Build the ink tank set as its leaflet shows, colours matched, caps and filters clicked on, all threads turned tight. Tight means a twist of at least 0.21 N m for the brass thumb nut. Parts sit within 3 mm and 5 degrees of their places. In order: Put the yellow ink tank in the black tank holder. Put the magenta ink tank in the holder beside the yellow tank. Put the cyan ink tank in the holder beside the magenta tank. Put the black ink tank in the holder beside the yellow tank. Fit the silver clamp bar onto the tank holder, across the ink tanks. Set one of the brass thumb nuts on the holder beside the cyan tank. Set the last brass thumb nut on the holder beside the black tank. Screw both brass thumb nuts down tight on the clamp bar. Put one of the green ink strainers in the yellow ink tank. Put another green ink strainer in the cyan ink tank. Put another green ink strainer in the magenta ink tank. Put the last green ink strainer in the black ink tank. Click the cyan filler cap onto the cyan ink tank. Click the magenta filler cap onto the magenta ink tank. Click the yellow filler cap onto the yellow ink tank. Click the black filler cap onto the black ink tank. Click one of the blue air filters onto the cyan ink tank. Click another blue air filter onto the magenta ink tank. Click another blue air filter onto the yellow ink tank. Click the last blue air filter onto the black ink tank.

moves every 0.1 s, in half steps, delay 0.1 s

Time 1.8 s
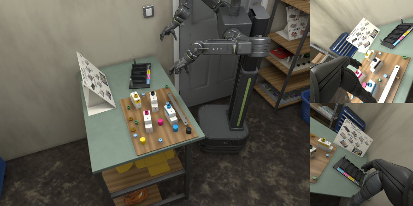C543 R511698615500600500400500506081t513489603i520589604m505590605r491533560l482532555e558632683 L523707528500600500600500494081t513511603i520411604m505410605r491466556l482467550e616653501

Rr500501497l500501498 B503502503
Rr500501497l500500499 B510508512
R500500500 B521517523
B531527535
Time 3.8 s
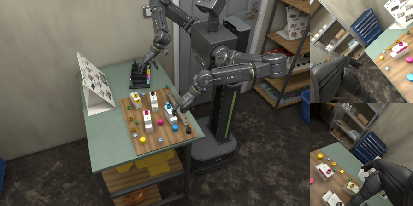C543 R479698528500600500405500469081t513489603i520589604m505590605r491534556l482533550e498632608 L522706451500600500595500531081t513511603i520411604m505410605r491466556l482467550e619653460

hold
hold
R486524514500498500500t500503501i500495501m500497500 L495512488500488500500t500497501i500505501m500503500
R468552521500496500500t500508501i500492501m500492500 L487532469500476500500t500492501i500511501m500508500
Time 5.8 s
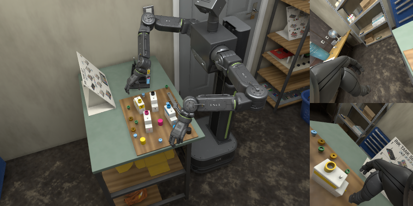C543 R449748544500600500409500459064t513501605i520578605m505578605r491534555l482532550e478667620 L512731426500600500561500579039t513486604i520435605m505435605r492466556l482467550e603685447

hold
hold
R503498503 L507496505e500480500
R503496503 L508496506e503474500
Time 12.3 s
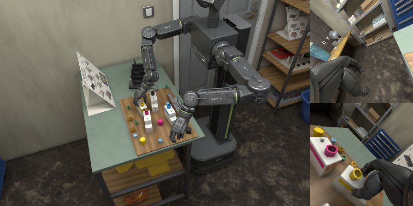C543 R461759523500600500409500459036t513513605i519562605m505562605r492534552l483533547e479682602 L512723426500600500561500579039t513486604i520435605m505435605r492466556l482467550e603674447

R501422502
R500394503r500500498l500501498e497434513
R501372504e498422520 Le500502500
R500362516500496500500e498418533
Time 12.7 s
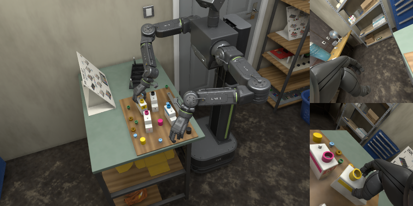C543 R461750523500600499409500459036t513513605i520561605m505562605r492533550l482533545e478677604 L512723426500600500561500579039t513486604i520435605m505435605r492466556l482467550e603674447

R497376547500488500500r500501498l500501499e497422565
R495402582500476500500
R491440617500466500500
R489470640502460499500
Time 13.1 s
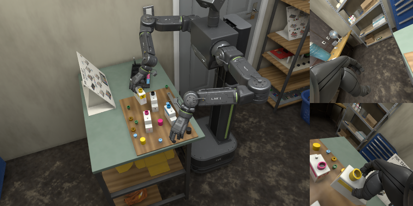C543 R460731528500600499411499454036t512513605i521561605m505562605r492534548l482534543e478665613 L512723426500600500561500579039t513486604i520435605m505435605r492466556l482467550e603674447

R488490651502456499500e516494669
R486500655502456499500t504538486r500501500l500501499e530500670
R482504653500454500500e543502664 L504498502
R473508652499454498500e553506651
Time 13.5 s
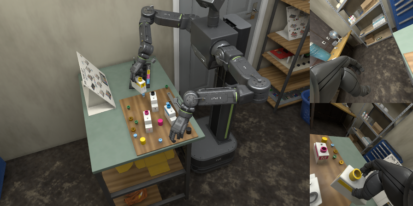C543 R458727549500600500423500436036t512513605i521561605m505562605r492535547l482535543e479662638 L512723426500600500561500579039t513486604i520435605m505435605r492466556l482467550e603674447

R462508649499454498500
R450510646499454498500
R446512644500456500500
R447512646500456500500
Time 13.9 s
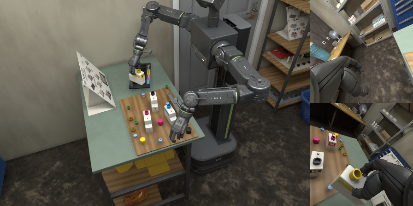C543 R453729572501600500441500419036t513513605i521561605m505562605r492535547l482535542e487664660 L512723426500600500561500579039t513486604i520435605m505435605r492466556l482467550e603674447

R454514648498458501500
R462514649498458501500
R479518647498458501500
R498528645500458500500
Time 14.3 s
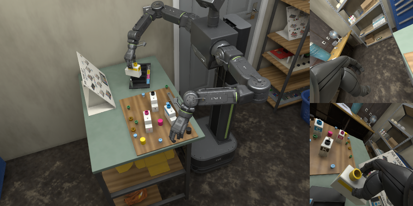C543 R445731594501600499460500408036t513513605i521561605m505562605r492535547l482535542e496670674 L512723426500600500561500579039t513486604i520435605m505435605r492466556l482467550e603674447

R516542641501460502500e554528549
R527554636501462502500
R533564631501462502500
R534566622500464500500
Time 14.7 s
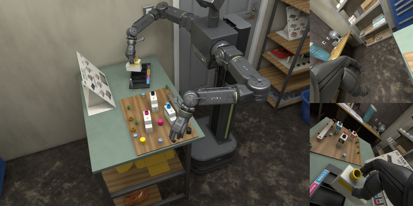C543 R445737616500600499480499402036t513513605i521561605m505562605r492535547l482535542e505675682 L512723426500600500561500579039t513486604i520435605m505435605r492466556l482467550e603674447

R529566598500470500500t505537486i497480494r500501499
R522560573500478500500
R515544543
hold
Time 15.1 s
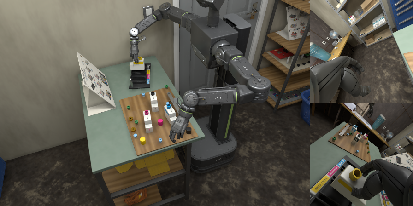C543 R450747632500600499497499400036t514513605i520561605m505561605r492536547l482535542e510678686 L512723426500600500561500579039t513486604i520435605m505435605r492466556l482467550e603674447

hold
hold
hold
hold
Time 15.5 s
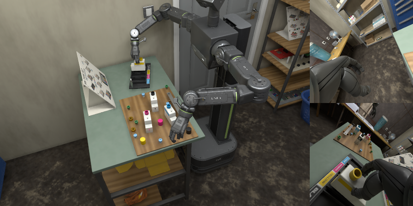C543 R451750635500600499499499400036t514513604i519562605m505561605r492536547l482535542e511679686 L512723426500600500561500579039t513486604i520435605m505435605r492466556l482467550e603674447

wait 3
R502498499t502537486
hold
hold
R503500500
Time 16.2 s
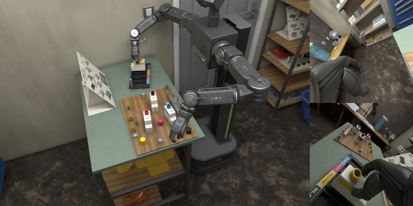C543 R451750635500600499499499400036t514513604i519561605m505561605r492536547l482535542e510679686 L512723426500600500561500579039t513486604i520435605m505435605r492466556l482467550e603674447

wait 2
R503498500
hold
R502498499502498499500
R503500497502496499500
R505506496503496500500
R505512496
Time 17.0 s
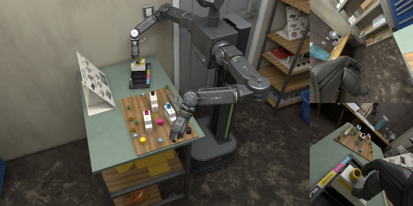C543 R451750634501600500500500400036t514513604i519561605m505561605r492536547l482535542e510679686 L512723426500600500561500579039t513486604i520435605m505435605r492466556l482467550e603674447

R503516497t502537487
R503516500
R503514500
R503510500
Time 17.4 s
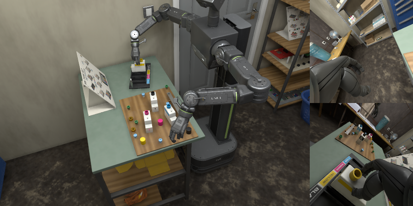C543 R451752634500600501501501400036t513513604i519561605m505561605r492536547l482535542e509680685 L512723426500600500561500579039t513486604i520435605m505435605r492466556l482467550e603674447

R503506500
hold
hold
hold
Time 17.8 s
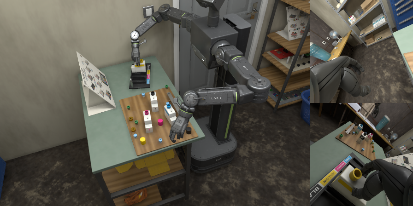C543 R451754634500600501501501400036t513513604i519561605m505561605r492536547l482535542e509680685 L512723426500600500561500579039t513486604i520435605m505435605r492466556l482467550e603674447

R501506502
R501514502
R503518500
R502516499
R502514499
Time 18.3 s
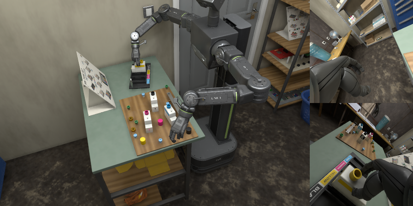C543 R451756634500600501501501400036t513513604i519561605m505561605r492536547l482535542e509680685 L512723426500600500561500579039t513486604i520435605m505435605r492466556l482467550e603674447

hold
R501506502
hold
hold
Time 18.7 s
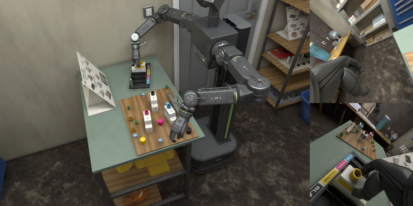C543 R451757634500600501501501400036t513513604i519561605m505561605r492536547l482535542e508681684 L512723426500600500561500579039t513486604i520435605m505435605r492466556l482467550e603674447

hold
R503500500t501529492i499485496m500486495
Rt500510499i500495499m500495499
Rt500499500i500501500m500501500
R503498500t500499500i500502500
R503494500t500499500i500502500m500502500
R501490502t500499500i500502500m500502500
